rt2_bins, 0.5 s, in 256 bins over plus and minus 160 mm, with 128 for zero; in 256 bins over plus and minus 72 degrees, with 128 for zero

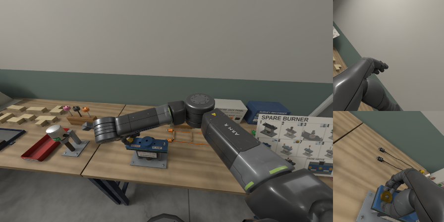R 454 63 972, 1 1 -100, 89 -45 0, 21, tips 15 28 124, 24 64 125, 6 64 125, -10 43 56, -22 42 51. L 332 186 1447, 71 -70 -8, -70 -68 -19, 96, tips 15 12 123, 21 -106 124, 4 -106 125, -13 -107 122, -28 -104 102. Base. Head -15 38. Camera 83 -20 1430, 75 -21 -63, -26 -97 1

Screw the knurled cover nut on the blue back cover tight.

0 128 128 128 128 128 110 239 129 130 127 128 127 127 127 126 127 128 128 128 128 128 128 128 128 128 128 128 128 0 128 128 128 128 128 128 128 128 128 128 128 128 128 128 128 128 128 128 128 128
